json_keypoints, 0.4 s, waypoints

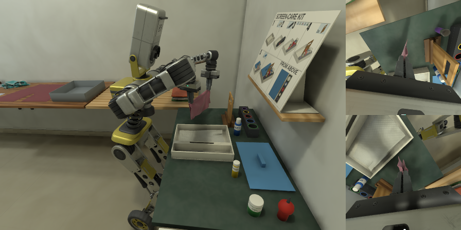R 267 115 189, 3 8 -100, -96 29 0, 2. L 332 330 190, -5 -13 -99, 96 -28 -1, 2. Base. Camera 499 -783 619, -32 81 -49, 94 33 -6
{"right": {"points": [263.2, 105.8, 308.1, 277.3, 112.1, 188.6, 255.9, 118.5, 188.5]}, "left": {"points": [337.9, 345.9, 309.3, 343.1, 327.3, 190.3, 321.6, 333.6, 190.5]}, "base": [0.0, 0.0, 0.000]}

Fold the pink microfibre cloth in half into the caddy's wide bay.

{"right": {"points": [243.1, 82.5, 313.8, 257.1, 82.8, 194.0, 237.8, 95.8, 194.1]}, "left": {"points": [383.7, 290.5, 314.3, 383.7, 270.5, 195.4, 364.5, 283.3, 195.5]}}
